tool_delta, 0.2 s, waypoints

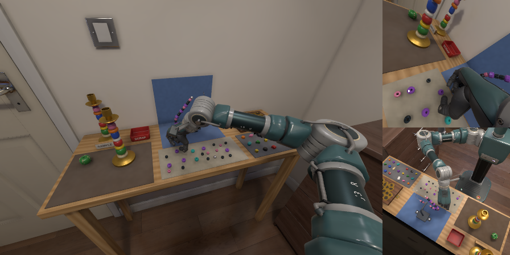R -56 382 424, 0 100 0, -76 0 66, 14, tips 18 26 107, 17 68 108, 6 43 74, -10 40 66, -21 39 59. Base. Head -18 33. Camera 401, 0 55 83, 100 0 0

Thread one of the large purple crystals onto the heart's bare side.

R504499516t500500500i500500500m500500499r500500500l501500500 B500500500
